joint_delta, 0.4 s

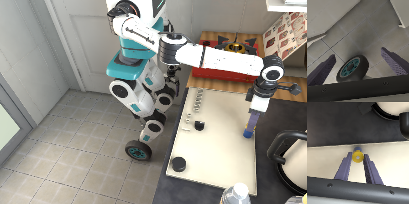R joints 91 37 -101 41 -82 83 -165, 609 -415 852, 0 0 -100, -20 -98 0, 32. L joints 5 18 -90 19 108 -7 43, 100 319 288, -2 -6 -100, 88 -48 1, 128. Torso joints 320. Base. Camera 463 -1016 1512, -27 67 -69, 95 30 -8

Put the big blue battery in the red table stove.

R521516500550496513534468 L499499505498502499493500 B500500500
